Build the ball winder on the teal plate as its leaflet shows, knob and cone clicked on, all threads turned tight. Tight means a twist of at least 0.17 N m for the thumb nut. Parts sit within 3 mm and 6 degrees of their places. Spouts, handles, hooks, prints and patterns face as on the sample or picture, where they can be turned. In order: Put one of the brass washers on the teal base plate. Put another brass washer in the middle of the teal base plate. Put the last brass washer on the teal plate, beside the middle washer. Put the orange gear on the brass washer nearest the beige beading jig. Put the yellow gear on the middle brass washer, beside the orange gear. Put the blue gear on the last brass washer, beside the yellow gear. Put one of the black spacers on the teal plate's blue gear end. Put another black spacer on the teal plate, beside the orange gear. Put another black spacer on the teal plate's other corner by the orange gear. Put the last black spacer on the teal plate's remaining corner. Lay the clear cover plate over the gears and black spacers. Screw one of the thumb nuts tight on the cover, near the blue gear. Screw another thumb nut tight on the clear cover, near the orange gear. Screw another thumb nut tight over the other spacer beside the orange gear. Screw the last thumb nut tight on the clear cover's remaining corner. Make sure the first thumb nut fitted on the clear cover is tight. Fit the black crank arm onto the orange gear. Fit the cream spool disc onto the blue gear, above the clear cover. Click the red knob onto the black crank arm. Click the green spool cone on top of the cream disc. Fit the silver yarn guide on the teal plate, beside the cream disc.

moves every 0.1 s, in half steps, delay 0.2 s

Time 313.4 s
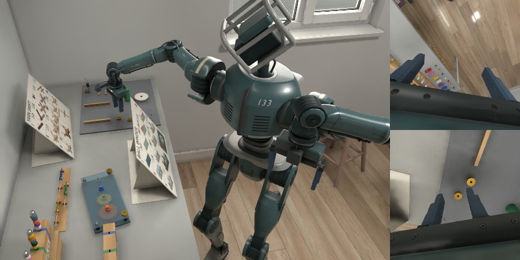C538 R411764623500600501435500576043e479685626 L566675421500600501585500447110e637644429

R525566519500488500500e506528499
R509550507500492500500
R500526502
R500508500
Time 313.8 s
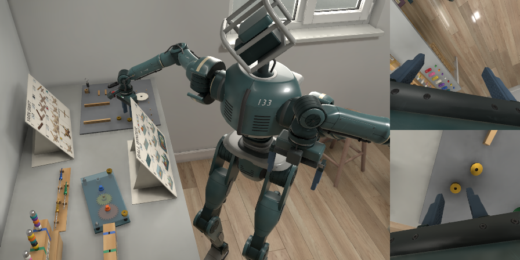C538 R419778630501600501427500568043e486690628 L566675421500600501585500447110e637644428

hold
hold
R500506500500490500500
R500512500500480500500
R498514500500476498500
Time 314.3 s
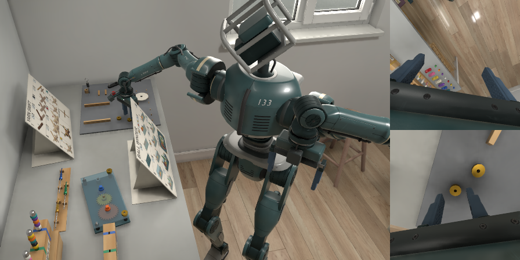C538 R419780630501600501426500568043e485691627 L566675421500600501585500447110e637644428

R498514500500478498500
R500518500500486500500
R502522500
R500520500
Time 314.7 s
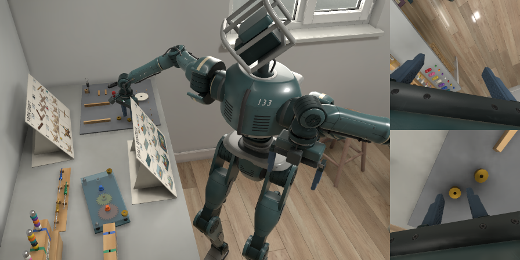C538 R419783630501600501417501556043e484692626 L566675421500600501585500447110e637644429

R500514500
R500508500
hold
hold
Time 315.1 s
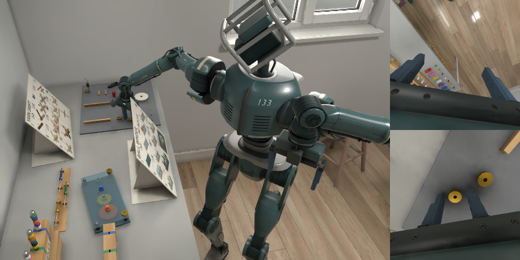C538 R419787630501600501416500554043e483694626 L566675421500600501585500447110e637644428

R500498500500500500460
R500500500500500500460
R500500500500500500461
hold
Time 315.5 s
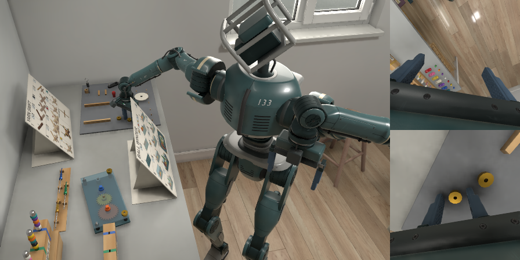C538 R419787630501600501416500554039e483694626 L566675421500600501585500447110e637644428

hold
hold
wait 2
R498470498500492500500e507492505
R495438495500482500500
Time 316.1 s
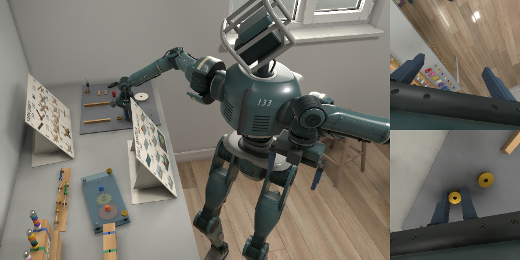C538 R419787630501600501416500554022e483694626 L566675421500600501585500447110e637644428

R487416482500474500500
R476414463500468500500
R460438437500464498500e471476492
R451468416500462498500e451496481
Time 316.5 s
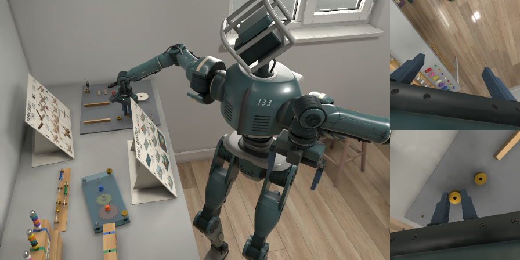C538 R418776628501600501410500544022e484689627 L566675421500600501585500447110e637644428

R453488400500462500500e444498476
R466496394500464500500e448496475
R482502391500464500500e454498476
R489502388498464500500e458496476
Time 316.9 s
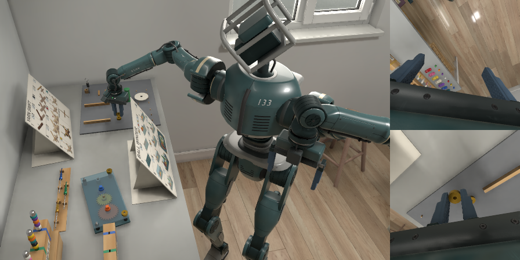C538 R408767612501600501402501519022e476686624 L566675421500600501585500447110e637644429

R495502387498464500500e458494474
R499500387500464500500e453496469
R504500388500464500500e455500466
R506500388500464500500
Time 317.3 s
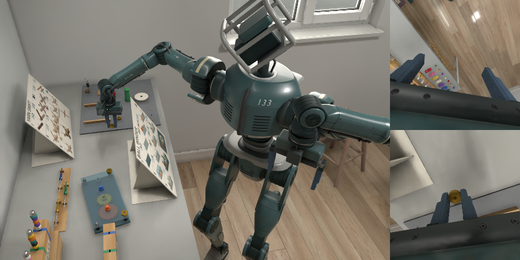C538 R405768589501600501400501493022e466685619 L566675421500600501585500447110e637644429

R508500388498464500500
R510502387498464500500
R508500388500464500500
R506500388500464500500
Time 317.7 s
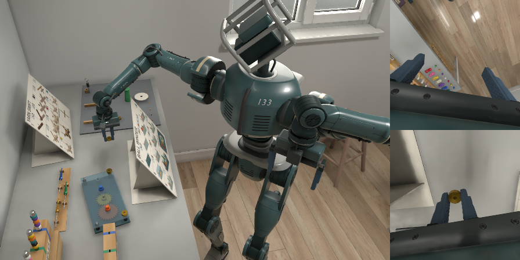C538 R406768565501600501406501467022e456684610 L566675421500600501585500447110e637644428

R508500388500464500500
R508500390498464500500
R508500388498462500500
R508500388500462500500
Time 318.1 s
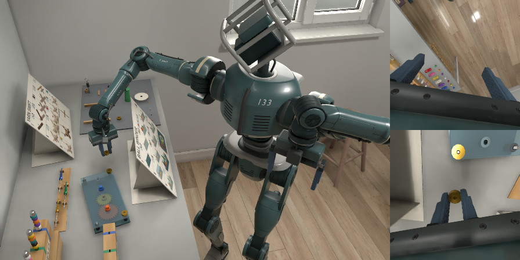C538 R407769542501600501418501443022e444681596 L566675421500600501585500447110e637644428

R507502386500464500500
R506502388498464500500
R508500388498464500500
R508498388500464500500
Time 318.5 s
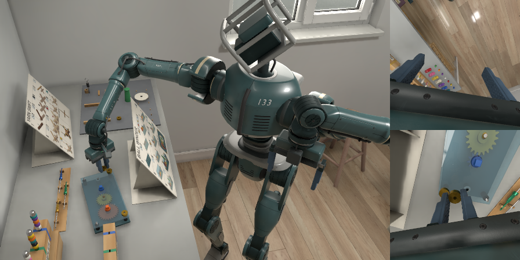C538 R408769518501600501436501423022e435679577 L566675421500600501585500447110e637644428

R508500388500464500500
R508502388500464500500
R506502390498464500500
R506502390498464500500
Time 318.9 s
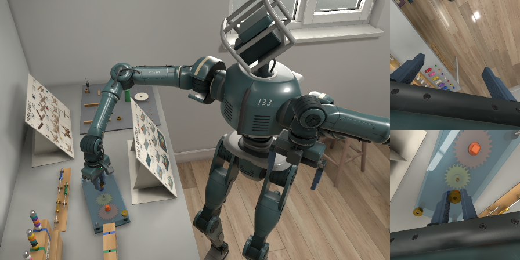C538 R409769495501600501458501409022e432680556 L566675421500600501585500447110e637644428

R507508396500466500500
R508512404500468502500
R506518428498476502500
R501520455498484500500
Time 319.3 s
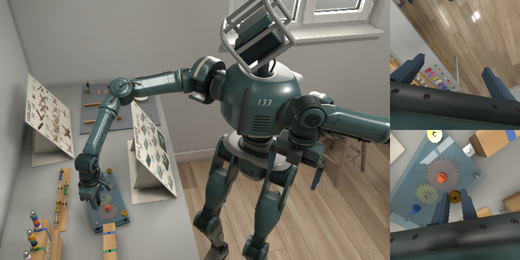C538 R410770472501600501483501402022e434684534 L566675421500600500585500447110e637644428

R499516480
R499506494500498500500
hold
hold
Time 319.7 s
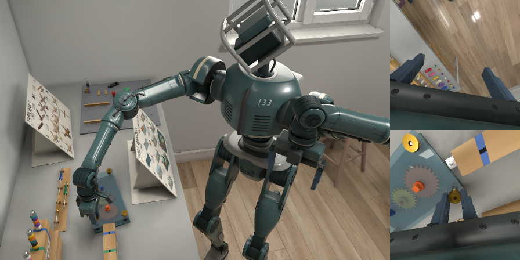C538 R411774461501600501495501400022e439689523 L566675421500600501585500447110e637644428

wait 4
R498502502
R500506502
R500510502
R502512500500500502500
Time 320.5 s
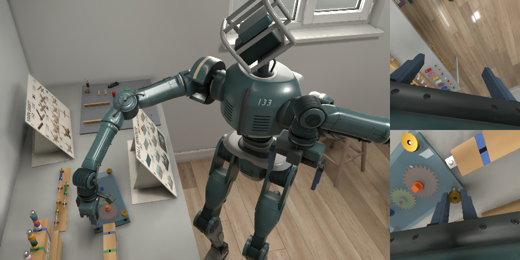C538 R411774461501600501495501400022e439689523 L566675421500600501585500447110e637644428

R500510500
R502510500
R500510500
R500510500
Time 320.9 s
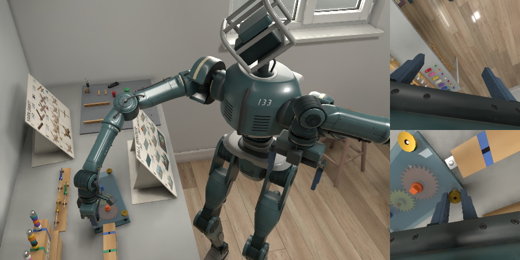C538 R411776461500600501495501400022e439690522 L566675421500600501585500447110e637644428

R500510500
hold
hold
hold
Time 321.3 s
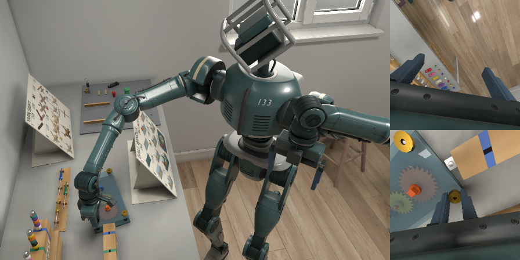C538 R411778461500600501495501400022e440691522 L566675421500600501585500447110e637644428

R500502500500546500500
R500502500500592500500e501492494
R500502500500614500500
R500502500500616500500
R500502500500616500500
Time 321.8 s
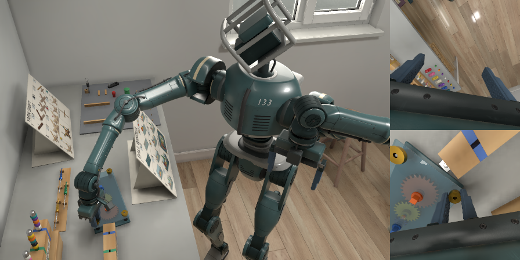C538 R411778461500600501465501406022e440691521 L566675421500600501585500447110e637644428

R498502500500616500500
R498502500500616500500
R498502502500616500500
R498502502500616500500
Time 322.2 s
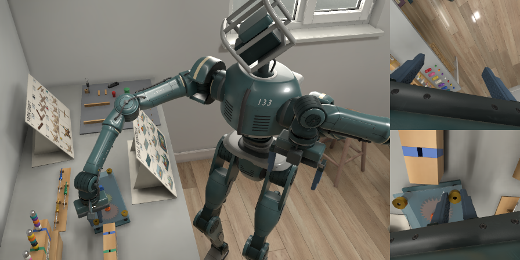C538 R411778461500600501407500463022e440690521 L566675421500600501585500447110e637644428

R498502502500616500500e501488494
R498502502500616500500
R498502502500616500500
R498502502502616500500
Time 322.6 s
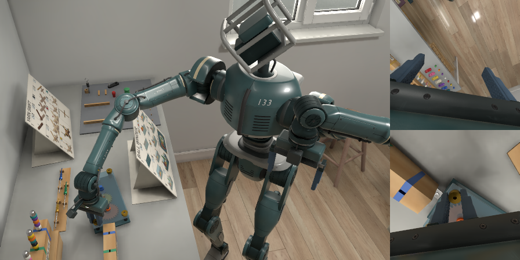C538 R411778461500600501410500543022e440689520 L566675421500600501585500447110e637644428

R498502502502616500500
R498502502500616500500
R498502502500616502500
R498502502502616500500
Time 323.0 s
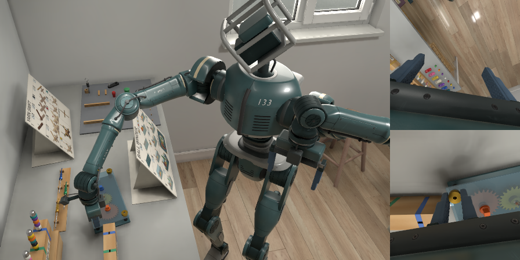C538 R411778461500600501471499596022e441688519 L566675421500600501585500447110e637644428

R500502502502616500500
R500502502502616500500
R500502502502616500500e500504502
R500502502502616500500
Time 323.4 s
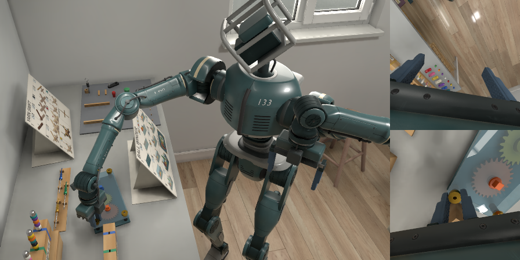C538 R411778461500600501551499586022e441687519 L566675421500600501585500447110e637644428

R500502502502608500510
R501502504502570500508
hold
R500498498500504500500
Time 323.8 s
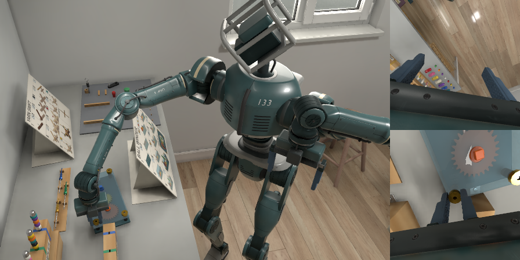C538 R411778461500600501598500522022e441687519 L566675421500600501585500447110e637644429

R500498498500492500500
R500500498500454500500
R500500500500412500500
R500500500500388500500
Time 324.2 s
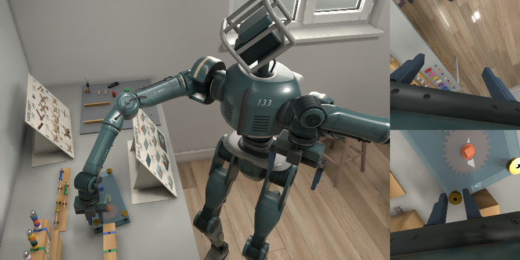C538 R411779461500600501599500512030e441687519 L566675421500600501585500447110e637644429

R500500500500384500500
R500500500500384500500
R500500500500384500500
R500500500500384500500
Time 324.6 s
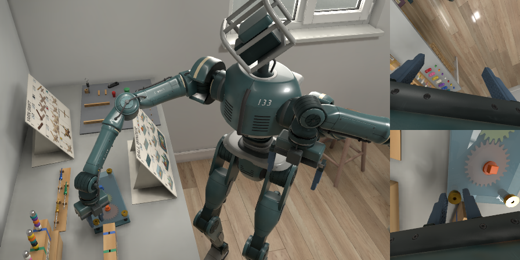C538 R411779461500600501568499574030e441688519 L566675421500600501585500447110e637644429

R500500500500384498500
R500500500500384498500e500502500
R500500500500384500500
R500500498498384500500
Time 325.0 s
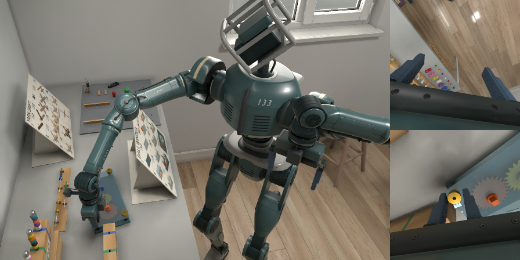C538 R411778461500600501491499600030e440689520 L566675421500600501585500447110e637644429

R500500500500384500500
R500500500500386500500
R500500500500384500500
R500500500500384500500
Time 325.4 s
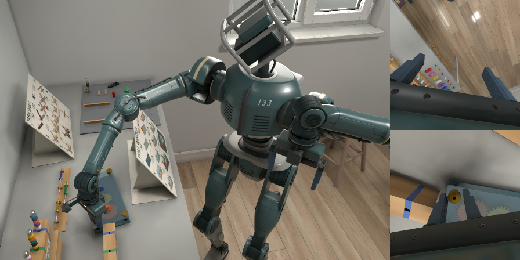C538 R411779461500600501420500561030e440690521 L566675421500600501585500447110e637644429

R500500500500384500500
R500500500500384500500
R500500500500384500500
R498500500500384500500e500498498
